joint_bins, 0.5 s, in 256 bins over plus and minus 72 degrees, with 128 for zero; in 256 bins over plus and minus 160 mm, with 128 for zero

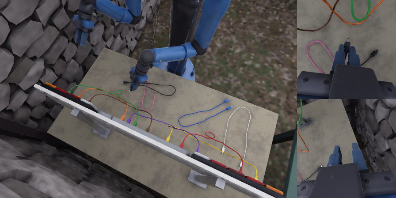R joints 20 0 145 14 -104 -12, 465 -301 296, 67 0 -74, 0 -100 0, 26. L joints -30 -4 118 -6 -85 11, 462 23 123, 47 -15 -87, -31 -95 0, 11. Torso joints 683. Base. Camera 743 393 1042, -27 -26 -93, -59 81 -5

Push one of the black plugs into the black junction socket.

128 128 128 128 128 128 72 151 140 145 127 100 124 0 128 128 128 128
